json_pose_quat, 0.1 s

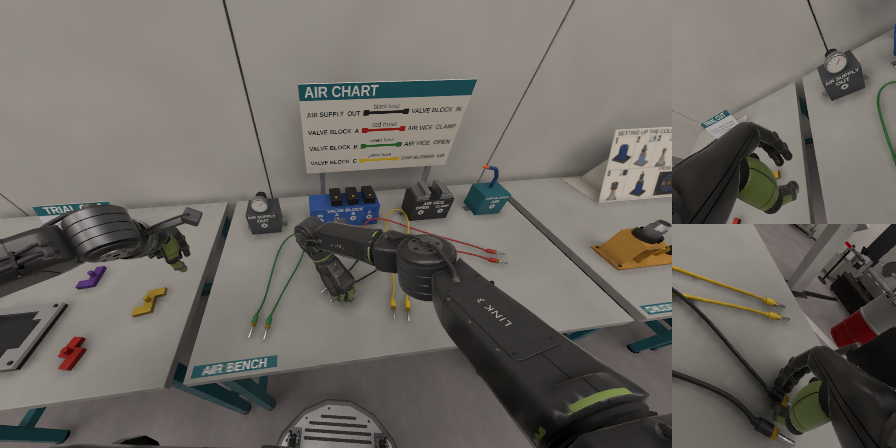R 440 9 15, 3 3 -100, -65 -76 -4, 20, tips 15 29 124, 24 64 125, 6 63 125, -10 40 66, -22 39 60. L 395 377 206, -1 0 -100, -86 -50 1, 27, tips 15 -26 124, 23 -68 125, 6 -68 125, -10 -40 66, -21 -39 60. Base. Camera 103 7 629, 71 4 -70, 5 -100 0
{"right": {"position": [0.440, 0.009, 0.015], "rotation": [0.018, -0.937, 0.348, -0.009], "gripper": 0.020, "thumb": [0.015, 0.029, 0.124], "index": [0.024, 0.064, 0.125], "middle": [0.006, 0.063, 0.125], "ring": [-0.010, 0.040, 0.066], "little": [-0.022, 0.039, 0.060]}, "left": {"position": [0.395, 0.377, 0.206], "rotation": [0.002, 0.867, -0.498, -0.003], "gripper": 0.027, "thumb": [0.015, -0.026, 0.124], "index": [0.023, -0.068, 0.125], "middle": [0.006, -0.068, 0.125], "ring": [-0.010, -0.040, 0.066], "little": [-0.021, -0.039, 0.060]}, "base": [0.000, 0.000, 0.000]}

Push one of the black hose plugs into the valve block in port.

{"right": {"position": [0.441, 0.009, 0.013], "rotation": [0.020, -0.937, 0.348, -0.008], "gripper": 0.012, "thumb": [0.015, 0.031, 0.124], "index": [0.024, 0.059, 0.125], "middle": [0.006, 0.058, 0.125], "ring": [-0.010, 0.041, 0.066], "little": [-0.021, 0.039, 0.060]}, "left": {"position": [0.395, 0.377, 0.205], "thumb": [0.015, -0.025, 0.124]}}
